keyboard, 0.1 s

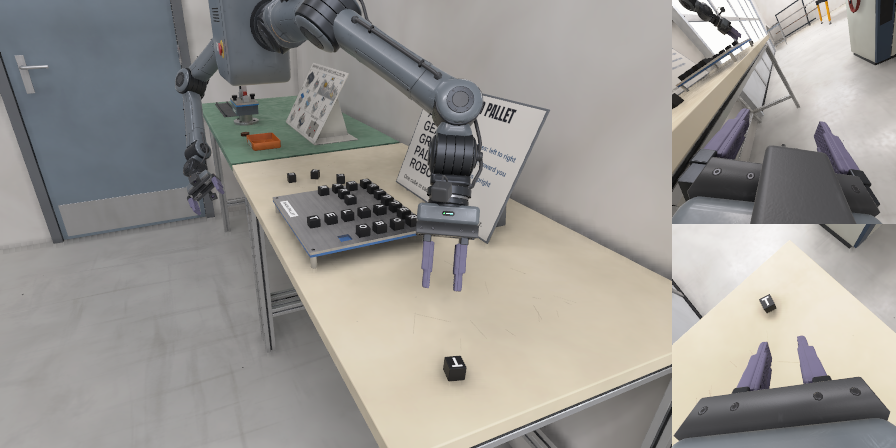R 163 393 575, -12 85 -52, -98 -1 20, 38. L -429 555 1302, 43 20 -88, -76 60 -24, 94. Base. Camera 1324, -1 45 89, 100 2 0

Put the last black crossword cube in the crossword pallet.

R> d1 f10 s24 k2 q4
